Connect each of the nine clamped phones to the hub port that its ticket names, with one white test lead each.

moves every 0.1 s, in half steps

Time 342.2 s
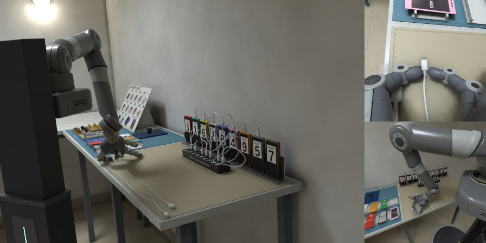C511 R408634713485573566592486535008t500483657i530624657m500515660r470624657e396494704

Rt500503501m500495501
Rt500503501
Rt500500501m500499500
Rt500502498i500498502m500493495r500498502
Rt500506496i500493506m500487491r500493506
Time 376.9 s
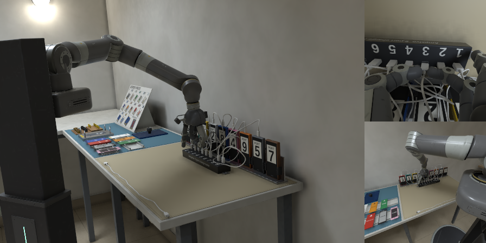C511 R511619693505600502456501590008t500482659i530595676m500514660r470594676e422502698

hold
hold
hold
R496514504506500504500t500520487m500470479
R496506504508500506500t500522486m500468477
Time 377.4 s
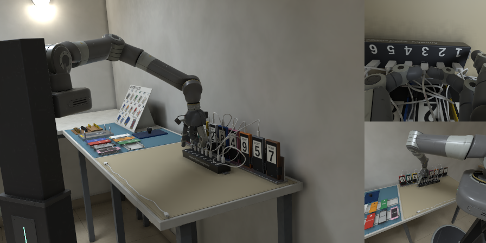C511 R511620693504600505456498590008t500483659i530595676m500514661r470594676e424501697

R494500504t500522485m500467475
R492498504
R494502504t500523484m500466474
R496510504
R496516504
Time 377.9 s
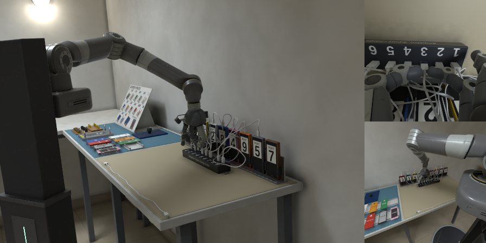C511 R511619693502600506456495590008t500483659i530595676m500514661r470594676e425499696

R496520504
R496524504
R496524504
R496528504
R496530504
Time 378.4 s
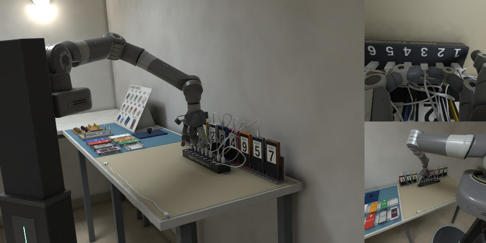C511 R511620694503600506456496590008t500483658i530595676m500514662r470594676e425500696

R496534504
R496536504
R496536504
R498534504
R496524504
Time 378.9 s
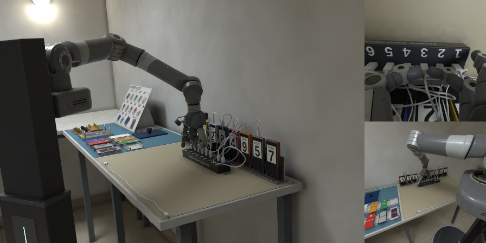C511 R511621694503600506456496590008t500483658i530595676m500514662r470594676e425501696

R496520504
R496514504
R496510504
hold
R496510502
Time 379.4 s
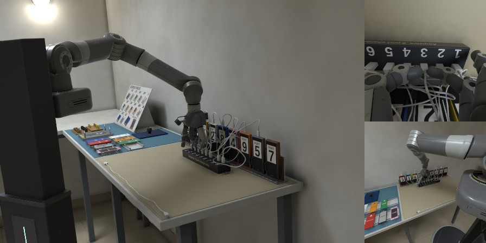C511 R511621694503600506456496590007t500483659i530595676m500514662r470594676e425501696

hold
hold
R496504504t500520487i500503498m500468476r500503499e500504500
R496500504t500512492i500514492m500481486r500514493e500502500
R498496504t500501498i500522487m500498495r500521488e500500500
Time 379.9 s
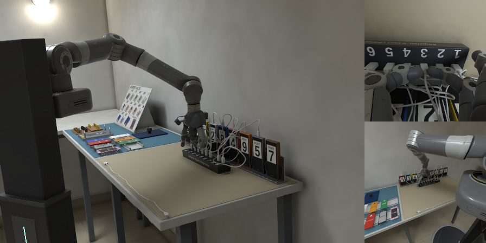C511 R511620694502600506456496590007t500483659i530596676m500514663r470596676e424501696

R498488504t500497499i500523486m500504497r500516490
R498480504t500494501i500518487m500512502r500516489
R500466502t500494501i500510492m500509503r500513490
R498452498t500497501m500503502
R498440496t500499500i500504496m500500501
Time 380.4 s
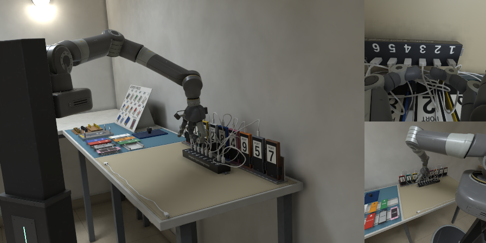C511 R510612694502600507456495590016t500479658i530622660m500518660r470624658e423495696

R500428498
R500420500t500501500
R498412496i500504496
R498410496e482452493
R492424494
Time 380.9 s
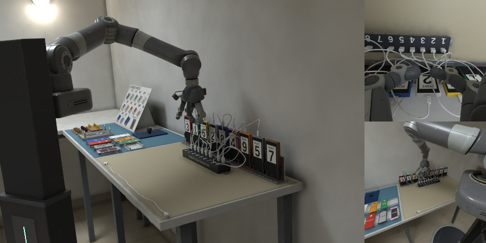C511 R510590693502600507456495590015t500480658i530622660m500518660r470625657e419481695

R486444493
R486466493
R488480495
hold
R498498498
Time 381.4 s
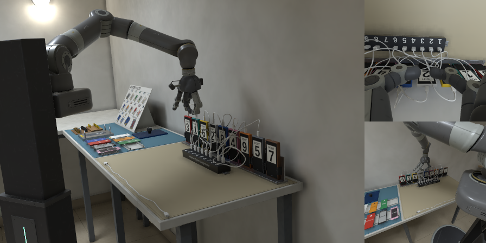C511 R507580692502600507456495590014t500480658i530622660m500518660r470625657e414475694

hold
hold
R485498477
R470494452500496500500
R464498424494486504500
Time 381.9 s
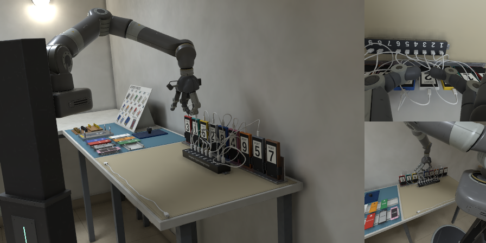C511 R504580686501600507455495589014t500480658i530622660m500518660r470625657e413472694

R465506406486474507500
R475512415481464509500e502520508
R482514431477460511500
R485514441475458511500
R485514443477458511500
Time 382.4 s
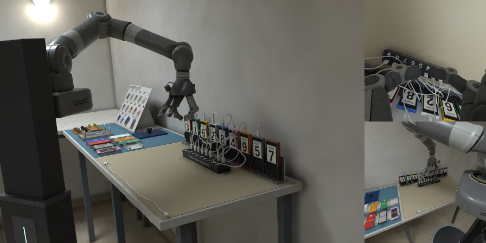C511 R496583665494599489428503570014t500480658i530622660m500518660r470625657e412477695

R485514441477460511500
R487512441477460511500
R487514443477460511500
R485516445477460511500
R485516445477458509500
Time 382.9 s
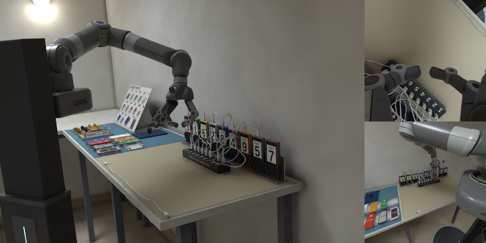C511 R492586648492594466407505536014t500480658i530622660m500518660r470625657e410486699

R487516443477458509500
R487516443477460511500e469554518
R487516441477460511500
R487516441477460509500
R485518443477460509500
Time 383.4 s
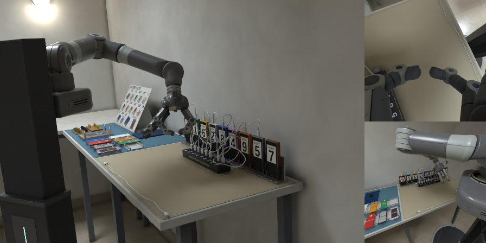C511 R489590633500585448400499500014t500480658i530622660m500518660r470625657e402500704

R485520441477458509500
R484522433479460509500
R481528413482466507500
R478534393486474505500
R478538381492486504500e542530492
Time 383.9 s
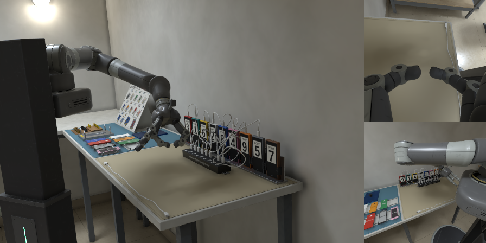C511 R484598609515574435408487464014t500480658i530622660m500518660r470625657e396512705

R479540377e569520488
R479542377e589516479
R479546377e600522471
R478550381e598540463
R480552385e584568458
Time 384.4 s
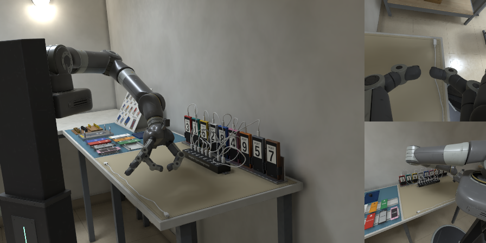C511 R478610576515573434408485462014t500480658i530622660m500518660r470625657e420519698

R483552399e562586457
R486550421
R491544449
R497536474
R499520490
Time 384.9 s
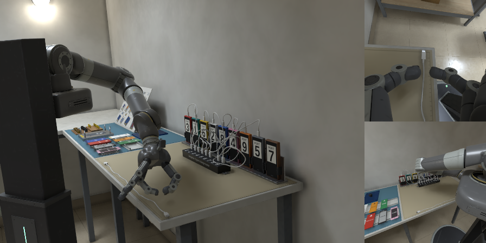C511 R475622557516573434408486463014t500480658i530622660m500518660r470625657e430538689

hold
hold
hold
R502506494
R507516482
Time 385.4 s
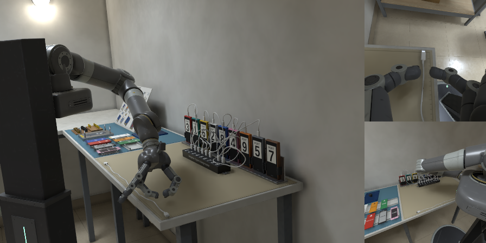C511 R475623556516573434408486463014t500480658i530622660m500518660r470625657e431540688

R512530469
R512540463500498500500
R509538472
R505528484
R500516494
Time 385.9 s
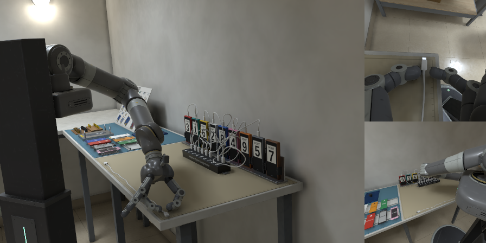C511 R477632548516574434409486462014t500480658i530622660m500518660r470625657e434549682

R502510498
R500506500
R500504500
hold
R498504500
R498504500t500499501
hold
Rt500503501i500503497m500496500
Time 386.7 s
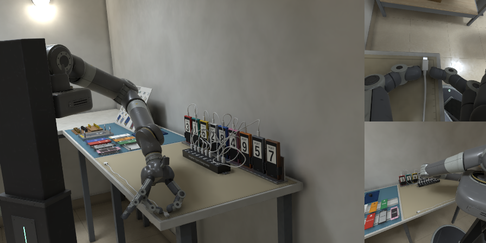C511 R478634548517573434408487462014t500481657i530622660m500518660r470625657e434550681

Rt500504501m500495500
Rm500495500
Rt500504501m500495500
Rm500495500
Rt500500499m500497498
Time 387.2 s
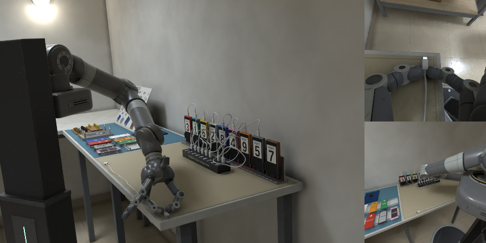C511 R478633548517573434409487462005t500485658i530621660m500513662r470625657e434550681

Rt500504497i500501499m500490493r500497503
Rt500508494i500497503m500483488r500493506
Rt500510494i500493505m500481488r500491508
R498498500t500511494i500492506r500492506
R498492500i500492506r500492506
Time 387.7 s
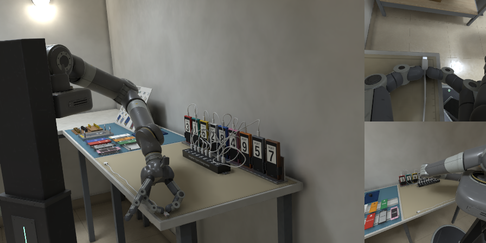C511 R477633548516574434409486462004t500484658i530613666m500512660r470614666e434550681

R500482500t500510494i500492505m500483490r500493505
R500472500t500507496i500492505m500489494r500496502
R500466500t500505497i500495503m500491495
R500464500i500494503
R500476500
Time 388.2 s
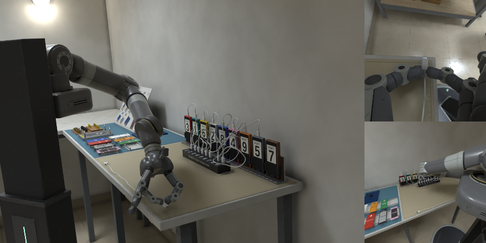C511 R477625548516574434409486462004t500484658i530603673m500512660r470602674e435546683

Ri500495502
Ri500495502
Ri500495502
R500498500
R504480502
R510460505
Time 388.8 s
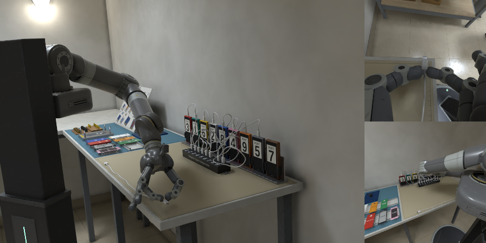C511 R478622549516574434409486462004t500484658i530596675m500512660r470601674e435544683

R521440513502500500500
R535424522504504496500e517432513
R548414531515512489500e536396504
R558412535527518483500t500507495i500499501m500489494e553368489
R558422531535522480500t500509495m500487493e555364475
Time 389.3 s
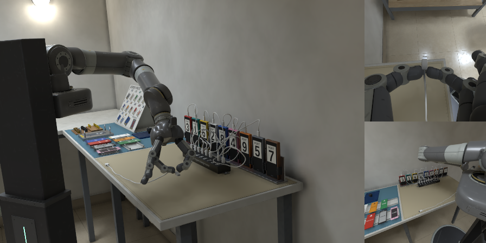C511 R490601556518581444405500470004t500484658i530596676m500512660r470601674e443520685

R553436527537522478500t500510494m500486492
R551442529537522478500t500511493m500484490
R551444529537524478500t500512493m500482489
R553446529537524480500t500512492m500481488
R556448531539522480500t500513492m500480488
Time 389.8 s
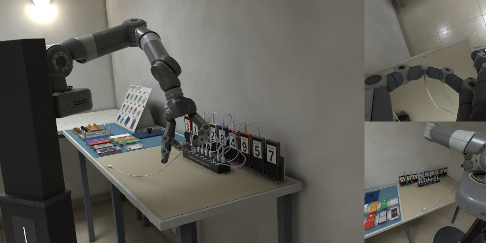C511 R503587564525591467403525494004t500484658i530595676m500512660r470601674e453488673

R558448533539522480500
R558448535539522482500e507416442
R560450537541520482500e507426440
R564452537541522482500
R566454538541522484500
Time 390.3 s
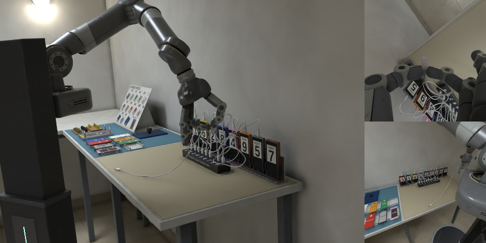C511 R522571575539592498413538530004t500484658i530595676m500512661r470601674e455465657

R568456542541522486500
R572458544541524486500
R574462546543524488500
R578466548543524490500
R582470548541526490500e510490462
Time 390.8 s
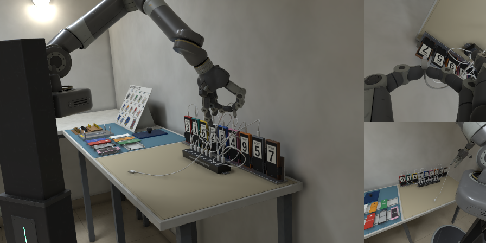C511 R541561587550584520426530560004t500484658i530595676m500512661r470601674e455453642

R583480553539528490500
R585490557538528492500
R587506557538528492500
R587526557538528494500
R581560554530524496500
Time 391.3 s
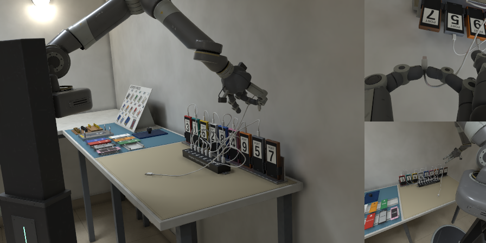C511 R567561603564569533449505586004t500484658i530595676m500512661r470601674e460457635

R574588548520520495500
R550600535512512497500e542582504
R525596519
R508578508
R502558502
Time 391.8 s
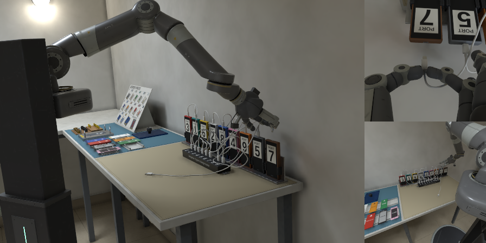C511 R578583609567566534456499590004t500484658i530595676m500512661r470601674e470475634

R498540502t500512492i500499500m500482489
R498524500t500508495i500498500m500486492r500505497
R498512500t500507496m500489494
Rm500488493r500506496
Rt500509495i500501500m500486492
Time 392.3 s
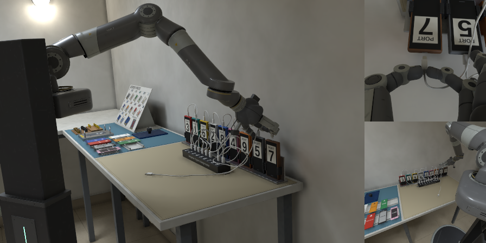C511 R577588610567566534456500590004t500484658i530593677m500512661r470604673e472479634

Rt500510495m500484491
Rt500507496m500489494r500503498
R502504500
R504508500498498500500t500507496r500504497
R502510500
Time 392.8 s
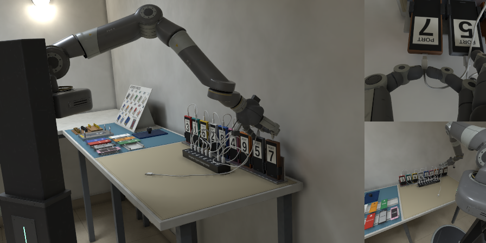C511 R578589610567566534455500589004t500484659i530594677m500511661r470603673e472480634

R500510500
R498508500
Rt500509495m500487492
R498506500t500510494m500485491r500506496
Rt500511494m500483490
Rt500512493m500481489
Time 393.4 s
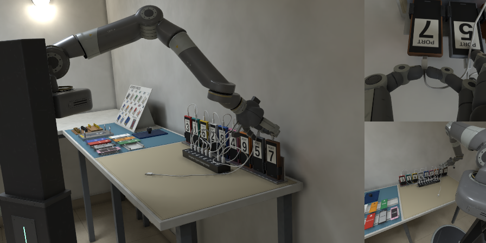C511 R578590610567566534455500589004t500484659i530594677m500511661r470602674e472481634

Rt500513492m500480487
hold
R500504500496500506500m500481488
R500504500491502514500t500512493
R500502502487502521500
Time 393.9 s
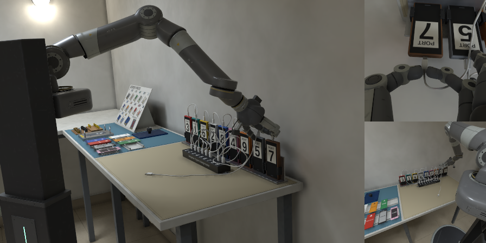C511 R578590610564570532456500590004t500484659i530594677m500511661r470603673e472481635

R500502504485502527500
R500502502482502529500
R502502502483502527500
R502502502481502527500
R500504502481502527500
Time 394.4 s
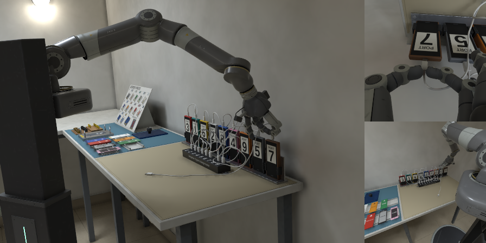C511 R578590610542589517457503590004t500484659i530594677m500511661r470603673e471483640

R500504502483502525500m500482489
R500504502483502525500
R500506502483502525500
R500506500483502525500
R500506500485500525500
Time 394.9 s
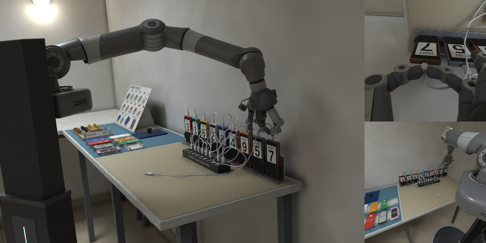C511 R577590610521598503457506590004t500484659i530594677m500511661r470603673e474492640

R500508500487500523500
R498508498491500514500
hold
hold
R498510500t500514491i500501499m500480487
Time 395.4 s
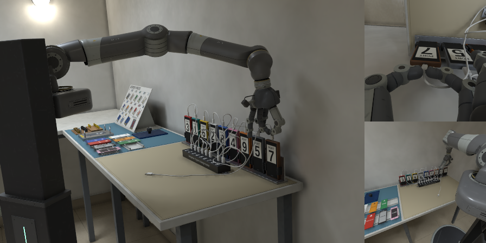C511 R577590609513599498457507590004t500484659i530594677m500511661r470603673e476498635

R500516500t500517489m500475483r500505497
R500520504t500518488m500474482
R500522506
R500526506
R500528506
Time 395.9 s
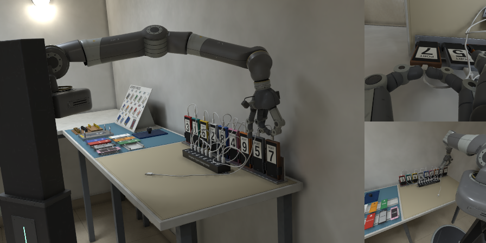C511 R577591609513599498457507590004t500484659i530595676m500511660r470608670e476499635

R500532506i500500501
R500532506
R502530506
R504528506
R502524504
